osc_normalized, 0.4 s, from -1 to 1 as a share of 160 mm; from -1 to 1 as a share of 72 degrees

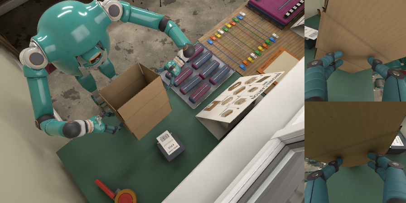R 525 -126 186, 13 71 -69, 99 -8 11, 60, tips 0 -39 146, 12 37 147, -12 38 146. L 517 180 183, -2 -87 -50, -97 -10 20, 60, tips 0 39 145, 12 -38 147, -12 -38 147. Base. Camera 864 -148 1096, -30 23 -93, 66 75 -2

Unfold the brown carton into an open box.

[-0.027, 0.075, -0.095, -0.002, 0.217, -0.010, -0.01, 0.000, 0.000, 0.000, 0.000, 0.006, -0.001, 0.000, 0.000, 0.000, -0.007, 0.066, -0.088, -0.005, 0.215, -0.008, 0.04, 0.000, 0.000, 0.000, 0.000, 0.000, 0.000, 0.000, 0.000, 0.000, 0.000, 0.000, 0.000]
